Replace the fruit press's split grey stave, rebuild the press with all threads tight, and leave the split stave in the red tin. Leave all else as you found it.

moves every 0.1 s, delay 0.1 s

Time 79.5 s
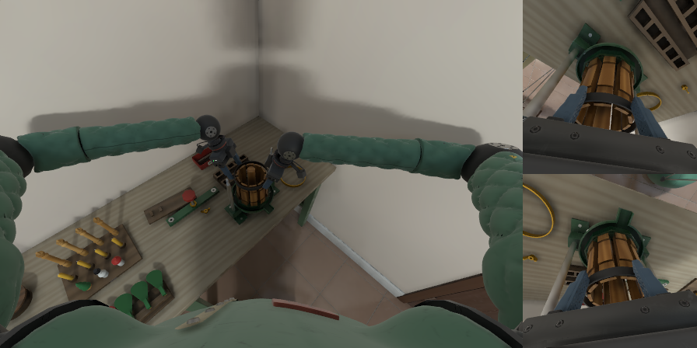C552 R506669368470595509470500405070e643600328 L473670379537592487531501595071e349590320 E500552

R490506502498502502500 L508510498497500496500
R493503501497503505500 L512503498495502499500
R496502500498504507500 L514498498496502501500
R497503498500505508500 L515497496497502502500
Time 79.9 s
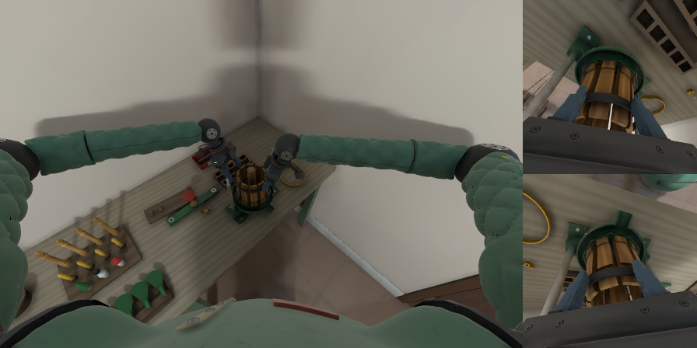C552 R506672369471596505468496405070e642601329 L473674380537591482534505594071e351593320 E500552

R495503496501505509500 L514496495499503503500
R493502496503504509500 L511496494501503503500e514498513
R491502497505504508500 L509497494503502502500
R489502498506504506500 L508498495504502501500
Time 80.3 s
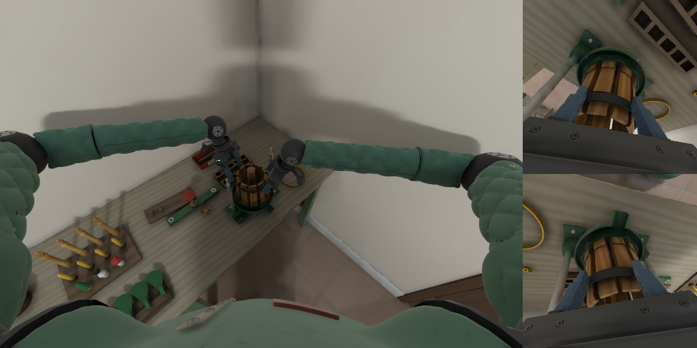C552 R506675367464593508463494407069e644604325 L474674380529594481538507592071e354591325 E500552

R489501499506504504500 L507500496505503499500
R489501500507504503500 L507500497505503497500
R490499502506504501500 L508501498504503495500
R491498502505504499500 L509502499503503493500
